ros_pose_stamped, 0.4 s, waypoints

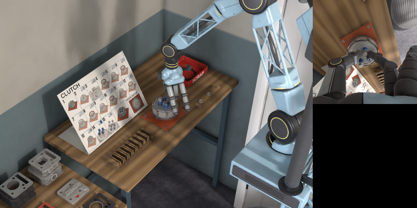R 634 13 113, 0 0 -100, -88 48 0, 12, tips 0 -19 176, 30 123 159, 0 17 178, -30 122 160. Base. Camera -359 1367 1486, 48 -60 -65, -78 -63 1
pose: {position: {x: 0.6339, y: 0.0133, z: 0.1127}, orientation: {x: -0.510, y: 0.860, z: 0.000, w: 0.001}}
gripper: {position: 0.0124}
thumb: {thumb_x: 0.0000, thumb_y: -0.0189, thumb_z: 0.1756}
index: {index_x: 0.0303, index_y: 0.1228, index_z: 0.1587}
middle: {middle_x: 0.0000, middle_y: 0.0168, middle_z: 0.1780}
ring: {ring_x: -0.0303, ring_y: 0.1219, ring_z: 0.1595}
base: {forward: 0.0000, left: 0.0000, turn_left: 0.000}

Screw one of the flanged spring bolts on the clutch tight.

pose: {position: {x: 0.6341, y: 0.0132, z: 0.1120}, orientation: {x: -0.498, y: 0.867, z: 0.000, w: 0.001}}
gripper: {position: 0.0000}
thumb: {thumb_x: 0.0000, thumb_y: -0.0118, thumb_z: 0.1741}
index: {index_x: 0.0303, index_y: 0.1213, index_z: 0.1592}
middle: {middle_x: 0.0000, middle_y: 0.0061, middle_z: 0.1746}
ring: {ring_x: -0.0303, ring_y: 0.1214, ring_z: 0.1589}
